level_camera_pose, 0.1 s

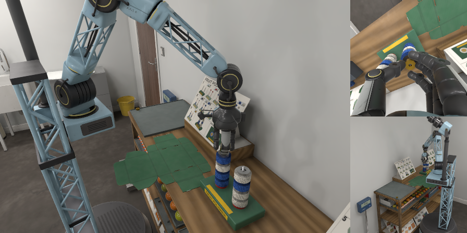R 166 502 705, -1 100 0, 16 0 99, 22, tips 0 -19 175, 30 7 174, 0 26 179, -30 9 174. Base. Camera 740, -2 45 89, 100 5 0
R542626426499600500516500599022t500500500i500500500m500500500r500500500 B500500500

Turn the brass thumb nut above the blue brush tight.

R541625427499600500556500583007t500521491i500499500m500477493r500498499
